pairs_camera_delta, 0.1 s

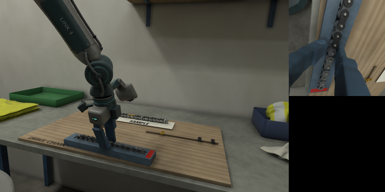R -115 147 655, 4 88 47, 34 -46 82, 23. Base. Camera 345, 5 -97 -22

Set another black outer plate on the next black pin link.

position x=+0 y=+0 z=+0 rotation rx=+0.0 ry=+0.1 rz=-0.1 grip=+5 | base forward=+0 left=+0 turn_left=+0.0
